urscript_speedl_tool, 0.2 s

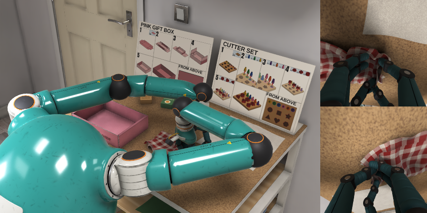R 103 860 1046, 11 98 16, -61 -6 79, 0, tips 0 -1 141, 12 -2 142, -12 6 147. L 138 868 1106, -6 100 -3, 84 3 -55, 21, tips 0 20 146, 12 -18 146, -12 -19 147. Base. Camera 897, 0 53 85, 100 0 0

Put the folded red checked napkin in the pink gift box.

speedl(in_tool([0.002, -0.002, 0.000, 0.00, 0.00, 0.00]), a=5) # right
rq_move(255) # right
set_thumb([0.000, 0.000, 0.000]) # right
set_index([0.000, 0.000, 0.000]) # right
set_middle([0.000, 0.000, 0.000]) # right
speedl(in_tool([0.001, 0.007, -0.018, 0.00, 0.00, 0.00]), a=5) # left
rq_move(188) # left
set_thumb([0.000, 0.023, 0.001]) # left
set_index([0.000, -0.024, -0.001]) # left
set_middle([0.000, -0.020, -0.001]) # left
set_base([0.000, 0.000, 0.00])
